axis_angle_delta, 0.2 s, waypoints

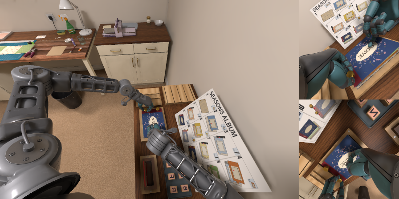R 408 254 78, 47 84 -26, -12 -23 -97, 0, tips 33 78 94, 29 110 120, 5 40 64, -10 37 58. L 449 356 32, 0 0 -100, -69 72 0, 17, tips 15 -30 124, 24 -63 125, 6 -62 125, -10 -40 64. Base. Head 48 55. Camera 209 54 687, 39 43 -82, 74 -67 0

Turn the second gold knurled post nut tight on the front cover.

right position: 0.0 -0.1 -0.4; rotation: 0.07 0.88 -0.48 0.3; thumb: 0.0 0.0 0.0; index: 0.1 1.5 -0.7; middle: 0.0 0.0 0.0; ring: 0.0 0.0 0.0
left position: -0.1 -0.1 0.0; rotation: 0.00 0.00 -1.00 16.5; gripper: 0.2; thumb: 0.1 -1.1 -0.4; index: -0.1 0.5 -0.1; middle: 0.0 0.4 -0.2; ring: 0.0 0.0 -0.3
base: 0.0 0.0 0.0
